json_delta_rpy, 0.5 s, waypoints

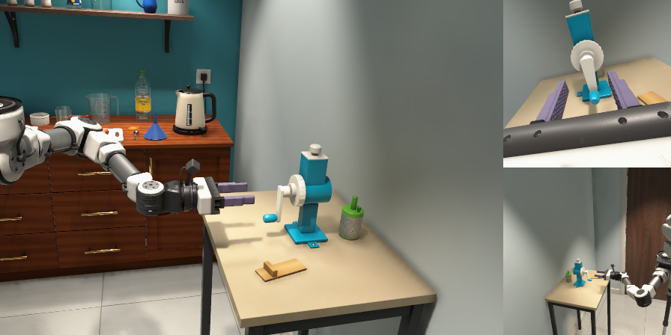R 757 -115 969, 97 -24 0, -24 -97 0, 60. Base. Camera 278 -955 1417, 47 80 -37, 87 -48 7

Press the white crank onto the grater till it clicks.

{"arm": {"position": {"x": -5.3, "y": 0.5, "z": -1.1}, "rotation": {"roll": 0.0, "pitch": 0.0, "yaw": -0.1}}}
